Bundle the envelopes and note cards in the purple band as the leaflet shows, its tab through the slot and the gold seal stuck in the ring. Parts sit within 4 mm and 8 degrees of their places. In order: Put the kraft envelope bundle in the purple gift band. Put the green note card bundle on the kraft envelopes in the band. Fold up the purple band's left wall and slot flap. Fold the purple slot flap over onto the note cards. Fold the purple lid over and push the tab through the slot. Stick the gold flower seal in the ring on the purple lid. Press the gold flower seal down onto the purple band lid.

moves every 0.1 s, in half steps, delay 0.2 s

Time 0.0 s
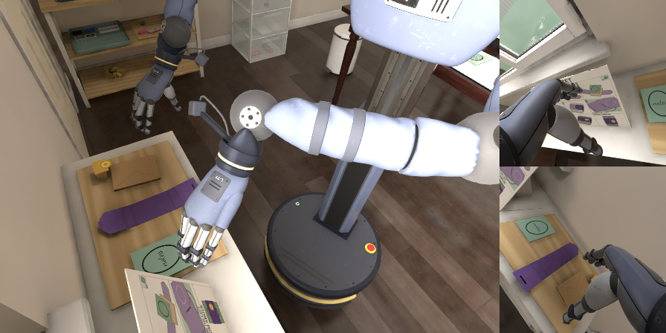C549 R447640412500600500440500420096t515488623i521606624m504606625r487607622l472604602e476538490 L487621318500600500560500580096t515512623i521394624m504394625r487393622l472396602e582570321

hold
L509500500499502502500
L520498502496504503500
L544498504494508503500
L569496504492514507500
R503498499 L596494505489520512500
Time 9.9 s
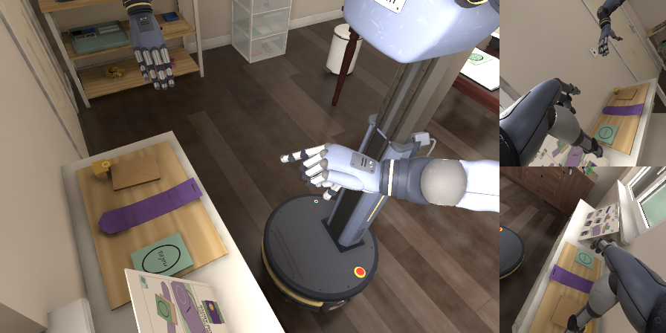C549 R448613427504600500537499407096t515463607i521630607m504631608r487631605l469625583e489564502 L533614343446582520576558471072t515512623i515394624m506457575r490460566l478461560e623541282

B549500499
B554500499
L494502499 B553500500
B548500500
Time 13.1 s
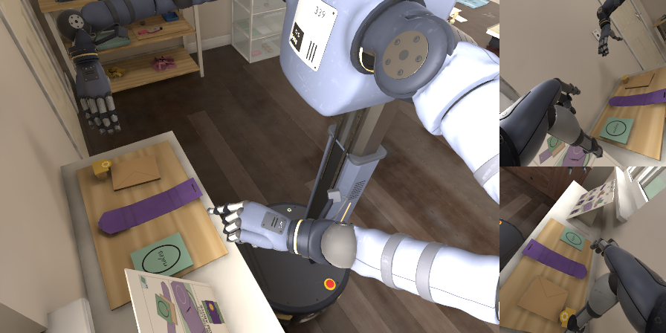C549 R414640413504600501537499407096t515463607i521630607m504631608r487631605l469625583e455589488 L498641329446582520577557471072t515512623i515394624m506457575r490460566l478461560e589567269

R500540500e500538500 L500540500e500540500
R500540500e500538500 L500540500e500540500
R500538500e500538500 L500538500e500538500
R500536500e500538500 L500538500e500538500
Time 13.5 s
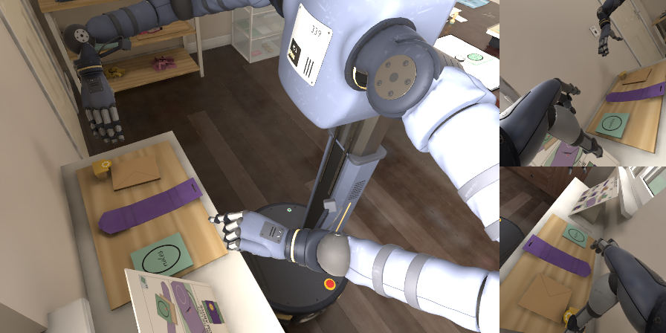C549 R414649413504600501537499407096t515463607i521630607m504631608r487631605l469625583e455598488 L498649329446582520577557471072t515512623i515394624m506457575r490460566l478461560e589576269

R500538500e500538500 L500538500e500538500
R500538500e500538500 L500536500e500536500
R500536500e500538500 L500536500e500536500
R500538500e500538500 L500538500e500538500
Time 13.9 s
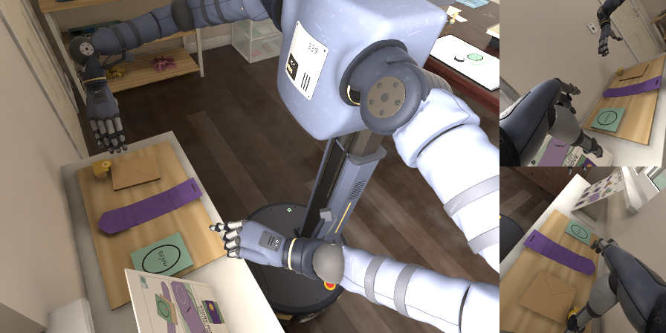C549 R414657413504600501537499407096t515463607i521630607m504631608r487631605l469625583e455606488 L498658329446582520577557471072t515512623i515394624m506457575r490460566l478461560e589584269

R502538501e499538502 L502538501e502538501
R500540500e500540500 L500540500e500540500
R500540500e500540500 L500540500e500540500
R500538500e500540500 L500538500e500538500
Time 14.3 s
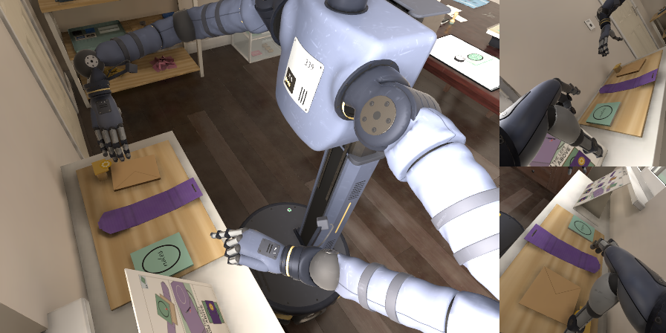C549 R414665413504600501537499407096t515463607i521630607m504631608r487631605l469625583e455615488 L498666329446582520577557471072t515512623i515394624m506457575r490460566l478461560e589592269

R500538500e500540500 L500540500e500540500
R500538500e500540500 L500538500e500538500
R500540500e500540500 L502538501e502538501
R500538500e500538500 L500538500e502538501
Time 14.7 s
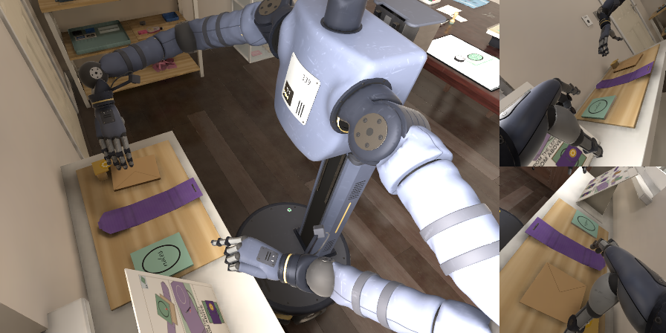C549 R414674413504600501537499407096t515463607i521630607m504631608r487631605l469625583e455623488 L498675329446582520577557471072t515512623i515394624m506457575r490460566l478461560e589601269

R502534501e499536502 L500534500e500536500
R500526500e498534503 L500526500e504530500
R500516500e499524502 L500516500
R500508500 L502508501
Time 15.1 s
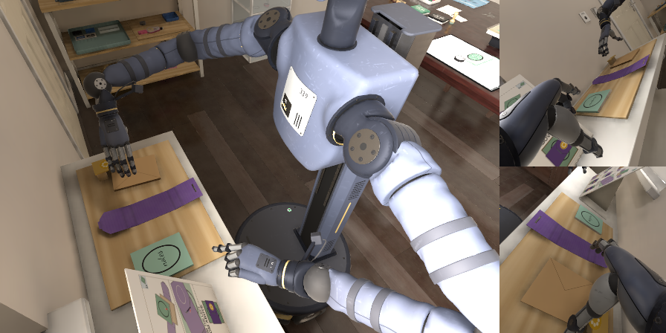C549 R414681413504600501537499407096t515463607i521630607m504631608r487631605l469625583e455631488 L498682329446582520577557471072t515512623i515394624m506457575r490460566l478461560e590609269

hold
hold
hold
R502512501t500505504i500494505m500494505r500494505l502495506
R501524503t500512509i500488510m500488510r500488510l503490511
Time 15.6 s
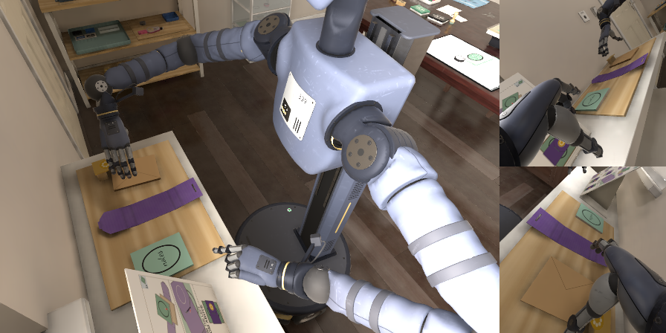C549 R414682413504600501537499407096t515463607i521630607m504631608r487631605l469625583e455633488 L499683329446582520577557471072t515512623i515394624m506457575r490460566l478461560e590610269

R501540503t500512509i500488510m500488510r500488509l502490511
R502552505t500509506i500495504m500495504r500495504l501496504
R503558504t501503503i500499501r500497502l500497502
R501552503t500497498i500497501m500499500
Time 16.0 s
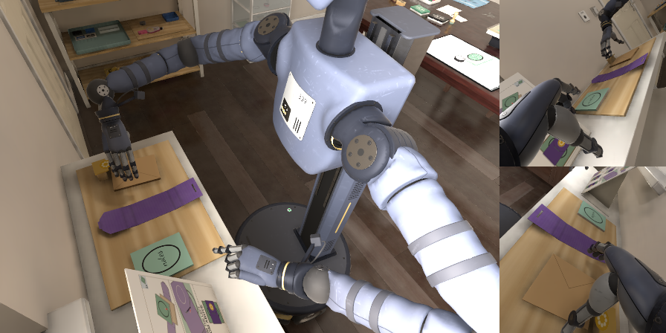C549 R414689413504600501537499407096t515475615i521618617m504619618r487619614l472615594e456636488 L499683329446582520577557471072t515512623i515394624m506457575r490460566l478461560e590610269

R502542501t500494496i500497502m500497502l500499501
R499530502t500500499i500498501
R502520501t500503502
R500512500t500504503
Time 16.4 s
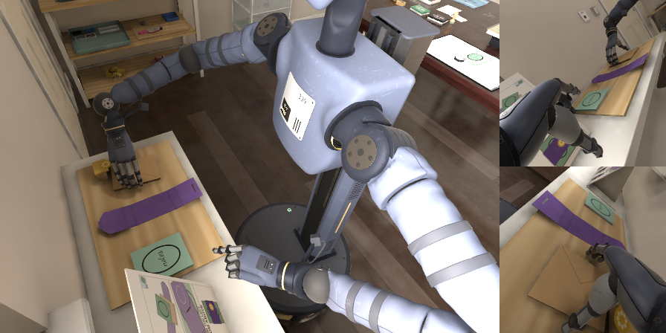C549 R414699414505600501537499407096t515473614i521616618m504617619r487617615l472614595e457639486 L499683329446582520577557471072t515512623i515394624m506457575r490460566l478461560e590610269

Rt500502501i500499501m500499501
Rt500505502i500496502m500497501
Rt501501501i500501500m500500501
Rt500507504i500493504m500492505r500493505l500492506
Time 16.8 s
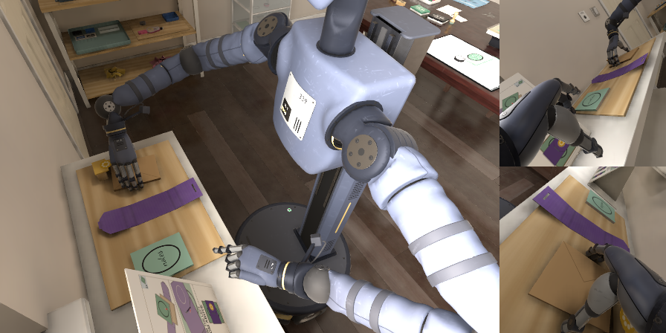C549 R414701414504600499537498407096t515477617i521615619m504617619r487617615l472614595e458640486 L499683329446582520576557471072t515512623i515394624m506457575r490460566l478461560e590610269

R502506501t500511506i500489506m500489506r500489506l500489508
Ri500487505m499488505r500488505
Rt500514505m500485504r500488502l501490506
Rt500505502i500501499m500485503r500493501l501492504
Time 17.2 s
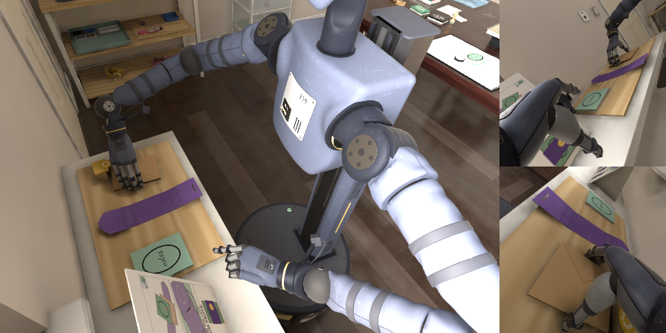C549 R414700414504600499537497407096t515481620i521607623m504614622r488609620l472605602e458640486 L499683329446582520576557471072t515512623i515394624m506457575r490460566l478461560e590610269

Ri500503499r500500501l500497502
Rr500500501l500498501
hold
Ri500501500r500499500
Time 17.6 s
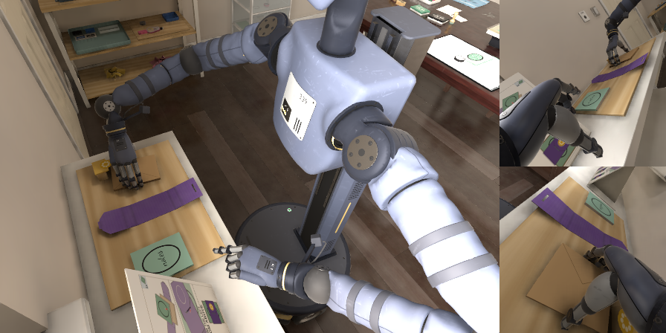C549 R414700413504600499538497407096t516481620i521608623m504613623r487605621l472598606e458640486 L499683329446582520577557471072t515512623i515394624m506457575r490460566l478461560e590610269

hold
Rt499510504i500498501m500497501l500507497
Rt499515505i500495502m500496501r500498501
Rt500519505i500493502m500494501
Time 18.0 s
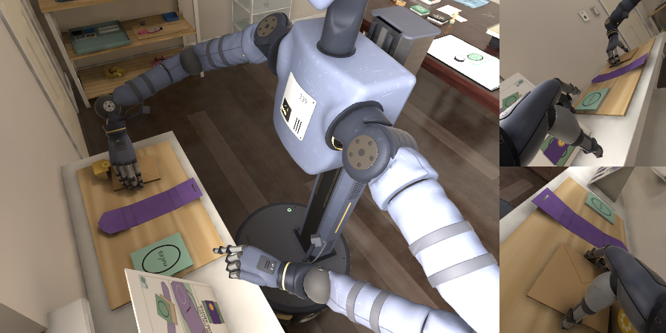C549 R414700413504600499538497407096t516481621i521609623m504613622r487606621l472597606e458640486 L499683329446582520576558471072t515512623i515394624m506457575r490460566l478461560e590610269

Rt500518505i500493502m500492502
Ri500492502m500491502
hold
R501512503503502499500
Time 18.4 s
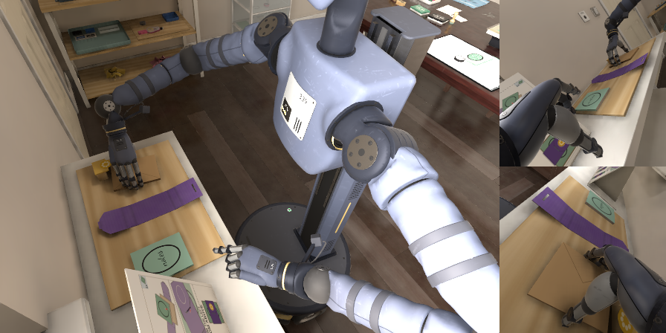C549 R414700414504600500537498407096t515484622i521607623m504614622r487607621l473601604e458640486 L499683329446582520576557471072t515512623i515394624m506457575r490460566l478461560e590610269

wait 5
R500508504
R502502505
R508492507
R517482510
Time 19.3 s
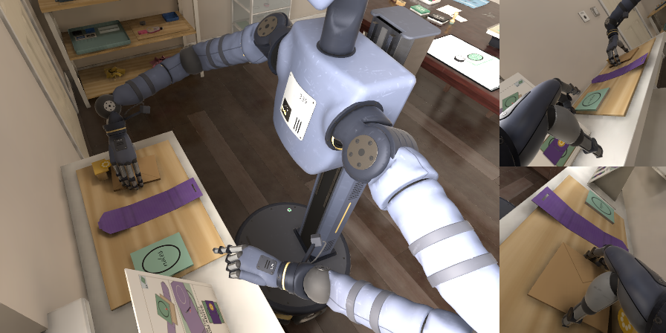C549 R414700414504600500537498407096t515484622i521607623m504613622r487607621l472601604e458640486 L499683329446582520577557471072t515512623i515394624m506457575r490460566l478461560e590610269

R529468514t501515504i500491503m500499500r501496501
R536460513
R532458509500504500500e510478535
R526458498501512498500e508474532
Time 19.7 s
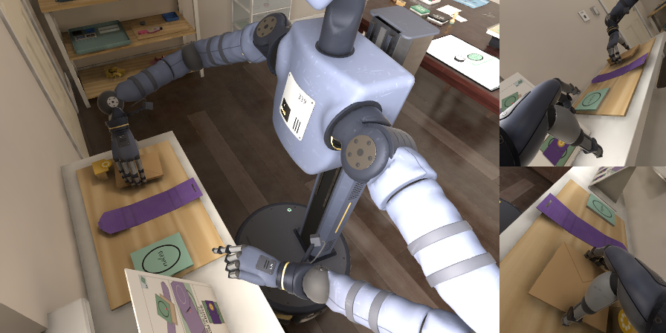C549 R419695416504600501537499407096t516485622i521608623m504609623r487607621l472601604e460637493 L498683329446582520577557471072t515512623i515394624m506457575r490460566l478461560e590610269

R520464481501526498500
R516474463500542500500
R519486444500558500500
R523494435500568500500t498514504i499490503
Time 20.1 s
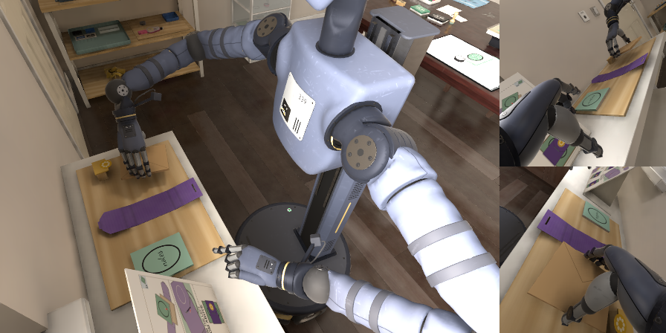C549 R424687414504600501523500403096t516485622i521608623m504609623r488607621l472601604e462633498 L498683329446582520577557471072t515512623i515394624m506457575r490460566l478461560e590610269

R524498429498572499500e508532486
R523498426497572501500e514566467
R523504426499574502500e519590444
R522510428500578500500e518592423
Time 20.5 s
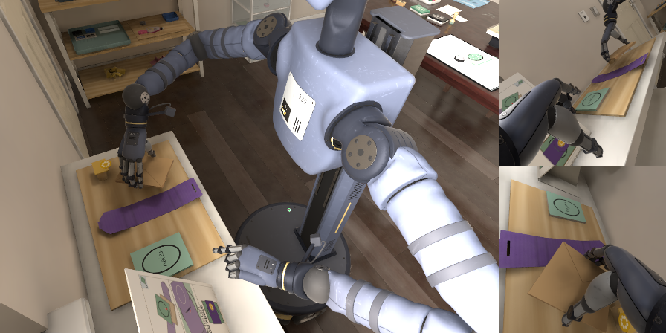C549 R429685400505600499473500404096t515485622i521608623m504609623r487607621l473601604e464640495 L499683329446582520577557471072t515512623i515394624m506457575r490460566l478461560e590610269

R519516433500576500500
R515522444501566503500
R513524459501550503500
R509522475502534501500
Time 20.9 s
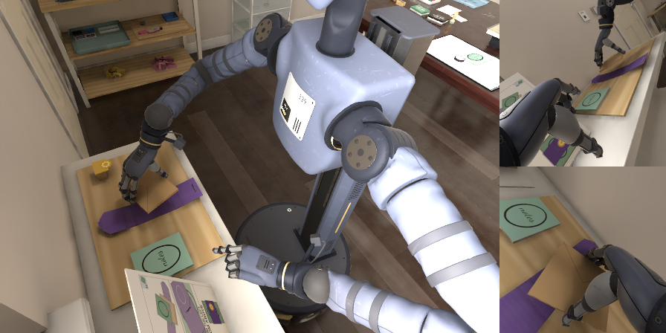C549 R433688384503600496426500433096t515485622i521608623m504609623r487607621l473601604e467657479 L499683329446582520577557471072t515512623i515394624m506457575r490460566l478461560e590610269

R505516487500520500500t500514504i500490503r500496501
hold
hold
R500500500502500501500
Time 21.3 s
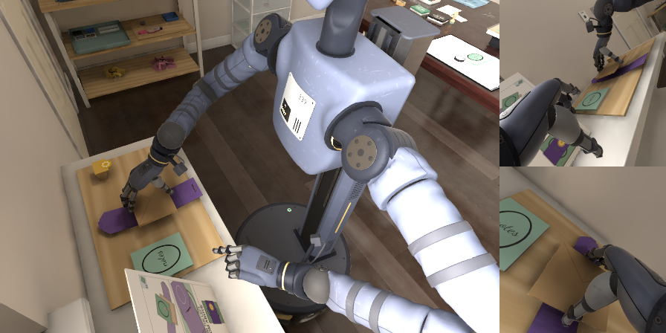C549 R435692380502600495413499451096t515485622i521608623m504609623r487607621l473601604e469662472 L499683329446582520577557471072t515512623i515394624m506457575r490460566l478461560e590610269

hold
hold
R500508500500498500500
R500518500
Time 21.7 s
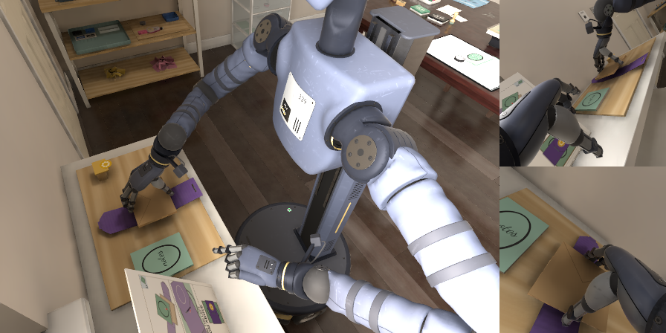C549 R435692379501600496413499451096t516485622i521608623m504609623r487607621l473601604e469662472 L499683329446582520577557471072t515512623i515394624m506457575r490460566l478461560e590610269

R499526502500498500500
R500530500
R500524500
R500514500t500510503i500492502r500497501
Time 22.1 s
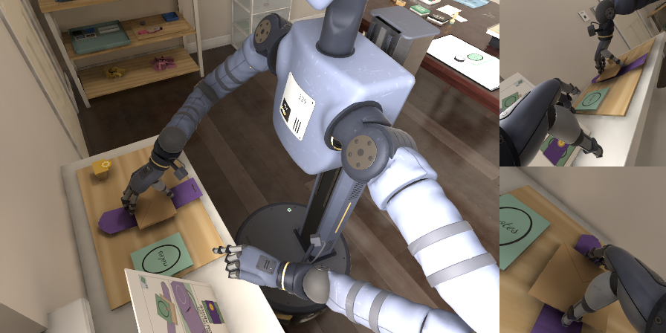C549 R435696380501600496413499450096t516485622i521608623m504609623r487607621l473601604e471663472 L499683329446582520577557471072t515512623i515394624m506457575r490460566l478461560e590610269

R500506500t500503501i500497501m500499500r500499500l500501500
R500502500t500499500i500501500m500501500r500501500
Rt500499499i500503499m500503499r500503499l500501499
Rt500498499i500503498m500504498r500504498l500503499
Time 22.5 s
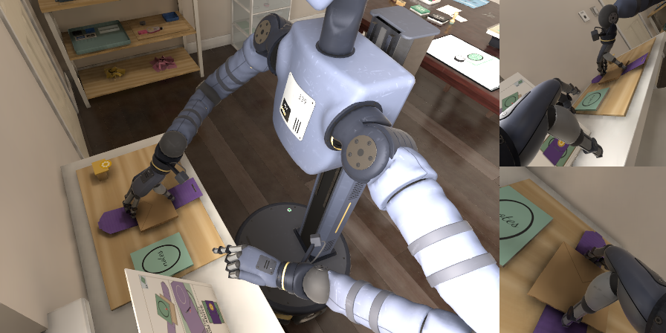C549 R435699379501600496413499450096t516484622i521608623m504608623r487607621l472602604e471664472 L499683329446582520577557471072t515512623i515394624m506457575r490460566l478461560e590610269

Rt500496498i500504497m500505497r500505497l500504498
Rt498491495i500507496m500507496r500508495l501509494
Rt497494496m500504498
Rt500498498i500503498m500502499l500505496
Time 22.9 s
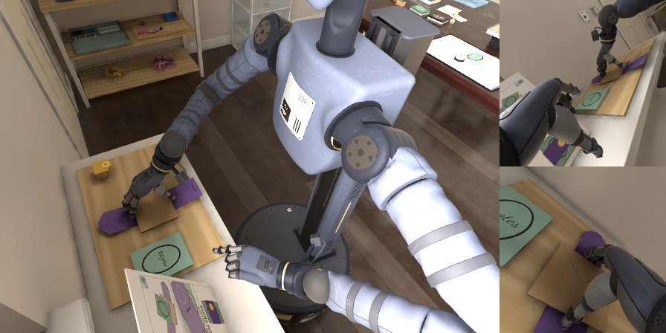C549 R435699379501600496413499450096t516480620i521612620m504613621r487613619l472605602e471664472 L499683329446582520577557471072t515512623i515394624m506457575r490460566l478461560e590610269

Rl499504497
Rm500501500
hold
hold
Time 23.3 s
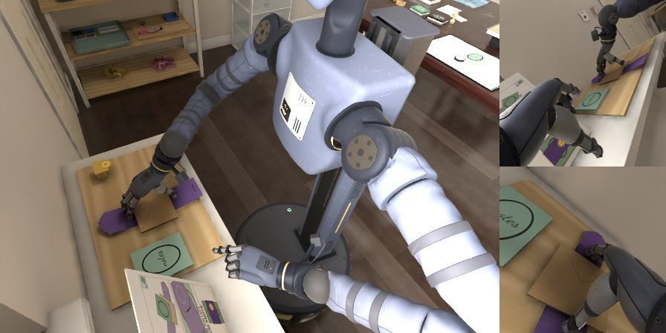C549 R435699379501600496413499450096t515477617i521617618m504617619r487618615l473612597e471664472 L499683329446582520577557471072t515512623i515394624m506457575r490460566l478461560e590610269

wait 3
R500498500
R500494500
R500482500500498500500
R500468500500496500500t500502501i500498502m500497502r500498501l500498502
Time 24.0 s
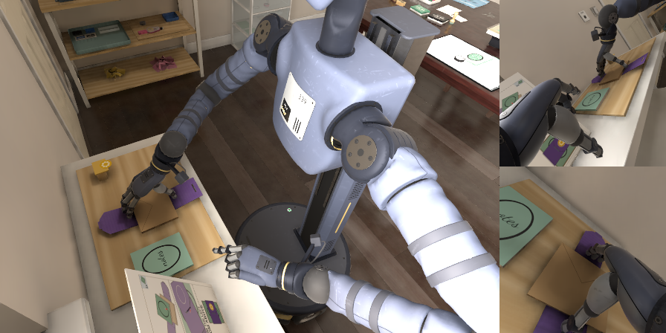C549 R435698379501600496413499450096t515477617i521617618m504617619r487618615l472614595e471663472 L499683329446582520577557471072t515512623i515394624m506457575r490460566l478461560e590610269

R503454495500488500500t500503501i500498501m500498500
R505446487500478500500t500508503i500495502m500497501
R508442477500460500500t500501500i500499500m500499500
R512444466501444498500m500500501
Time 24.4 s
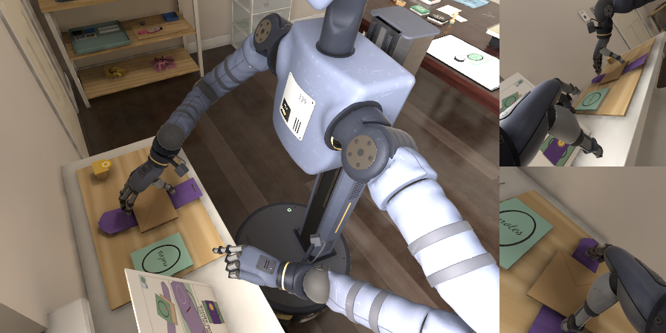C549 R435689378501600496419499442096t515480619i521614619m504615620r487616616l472612596e468660472 L499683329446582520577557471072t515512623i515394624m506457575r490460566l478461560e590610269

R517456450501428498500t501497499
R523472435500416500500t500499500
R529488423500408500500
R533500413498406499500
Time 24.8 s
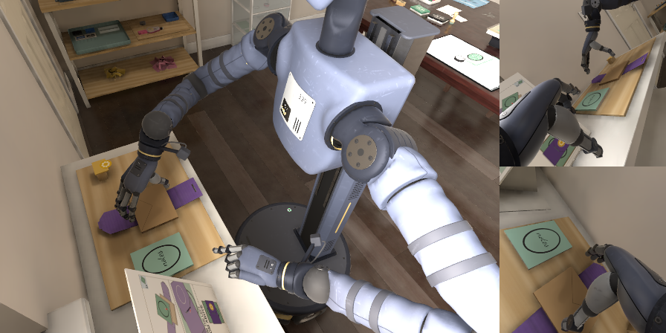C549 R439680368503600498458500409096t516479618i521614619m504615621r487616616l472612596e459652467 L499683329446582520577557471072t515512623i515394624m506457575r490460566l478461560e590610269

R533506408498412499500
R534510411498420499500
R529512423498436499500
R522512439500450500500 L500500500
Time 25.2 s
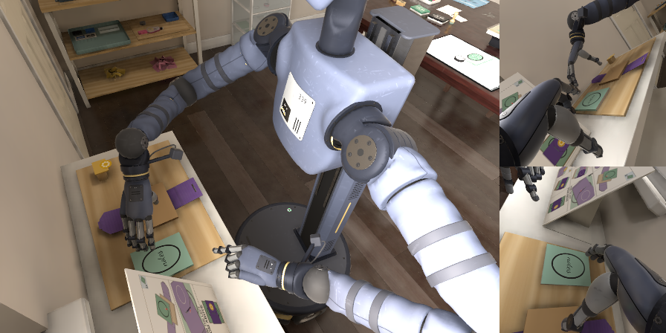C549 R446680349504600501523500403096t515480618i521614619m504615621r487616616l472612596e454647447 L499683329446582520577557471072t515512623i515394624m506457575r490460566l478461560e590610269

R514508462500468500500
R509504480498484499500
R504502493498494499500
R501500498499498502500
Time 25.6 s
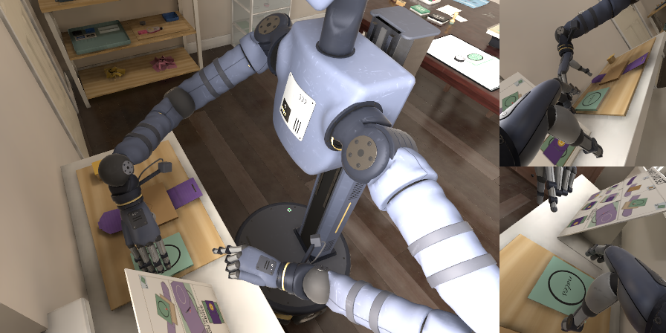C549 R450682339505600502548499412096t515480618i521614619m504615621r487616616l472612596e454644433 L499683329446582520577557471072t515512623i515394624m506457575r490460566l478461560e590610269

hold
hold
R499512502
R499524502
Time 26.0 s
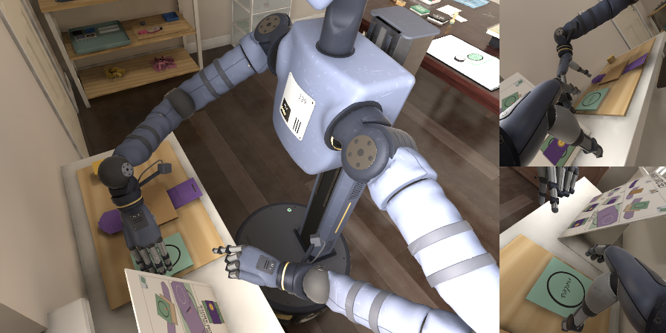C549 R450682339504600501549499413096t515480618i521614619m504615621r487616616l472612596e454644433 L499683329446582520577557471072t515512623i515394624m506457575r490460566l478461560e590610269

R499540502
R498552503
R500556504
R499552502
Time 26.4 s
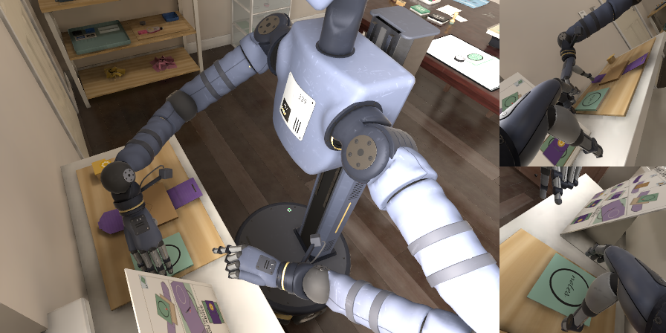C549 R450691339504600501549499413096t515480618i521614619m504615621r487616616l472612596e456647433 L498683329446582520577557471072t515512623i515394624m506457575r490460566l478461560e590610269

R500540500
R500530500t500504502i500497502m500495502r500496503l500497503
R501518498t500505503i500496503m500494503r500495503l500496503
R501510498i500495503m500495503r500495503l500496503
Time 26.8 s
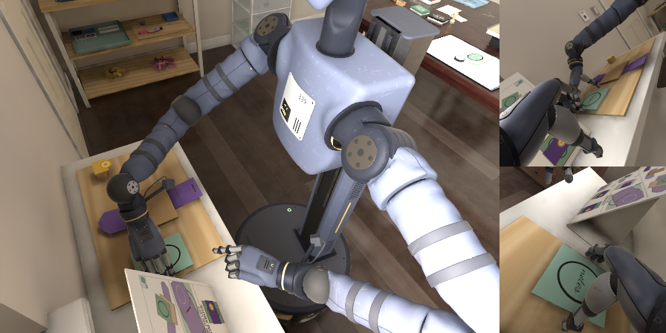C549 R449700339504600501549499413096t515480619i521614620m504614621r487615617l472611597e459651432 L498683329446582520577557471072t515512623i515394624m506457575r490460566l478461560e590610269

R503508499t500504502i500494503m500496502r500494503l500496503
Rt500505503m500495503l500496503
R500510500t500512504i500489503m500488503r500488501l500491505
Rt500514504i500494502m500488502r500488500l500490505
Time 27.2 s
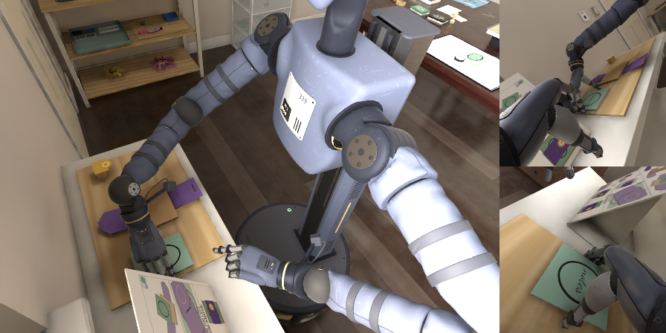C549 R450700339504600500549498413096t515483621i521608623m504610623r487608621l472606601e459651432 L499683329446582520577557471072t515512623i515394624m506457575r490460566l478461560e590610269

Rt500504501i500502499m500488501r501500500
Rt500503501i500504499r501502501l500498501
Rt500503501m500491501l500498501
Rt500506502i500499500m500503500r500498501l500506497
